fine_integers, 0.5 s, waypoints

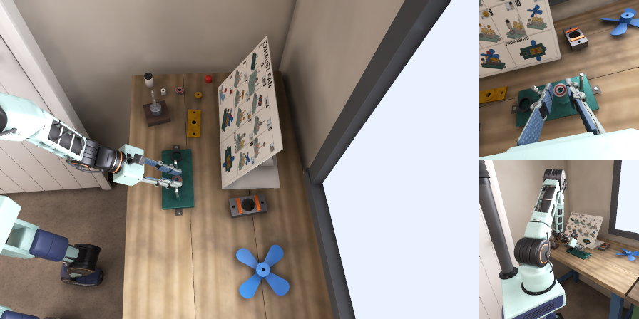R 477 336 71, 74 18 -65, 24 -97 0, 30. Base. Camera 657 -104 1058, 1 48 -88, 99 13 8
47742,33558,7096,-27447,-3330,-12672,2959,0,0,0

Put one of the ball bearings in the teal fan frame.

47768,33360,5296,-28356,-3405,-10864,1718,0,0,0
